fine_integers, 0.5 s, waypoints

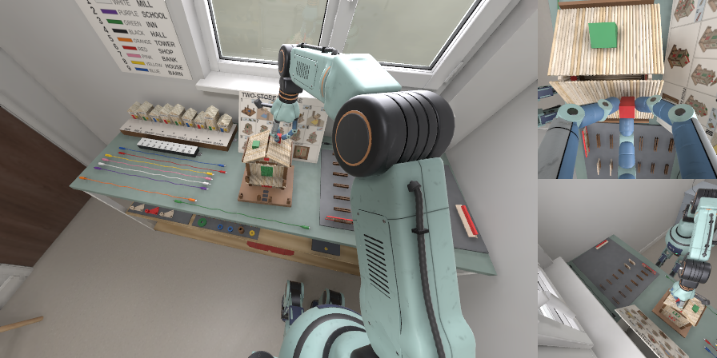R 539 285 1004, -6 9 -99, 89 -45 -9, 17, tips 0 -19 147, 16 9 146, -10 5 143. Base. Camera 43 224 1478, 53 11 -84, 21 -98 0
53885,28511,100387,-25922,-15800,100,1657,0,-1870,14651,1636,917,14626,-1037,475,14328,0,0,0

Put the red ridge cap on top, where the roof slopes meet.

53888,28549,100532,-25923,-15800,109,3376,0,-2570,14651,2236,1217,14626,-2123,1200,14574,-1,-20,0
